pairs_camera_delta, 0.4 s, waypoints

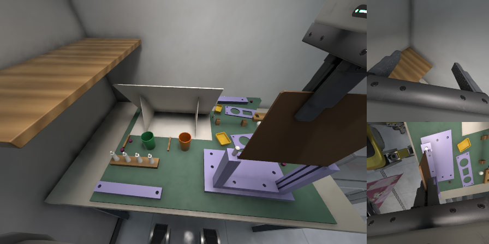R 177 -17 177, 0 70 71, 10 -71 70, 2. L -169 -469 129, -44 -24 86, 87 -36 34, 110. Base. Head 5 46. Camera 510, 0 -69 -72

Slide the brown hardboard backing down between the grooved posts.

R: position x=+0 y=+89 z=+93 grip=-2 | L: position x=+0 y=+0 z=+0 | base forward=+0 left=+0 turn_left=+0.0
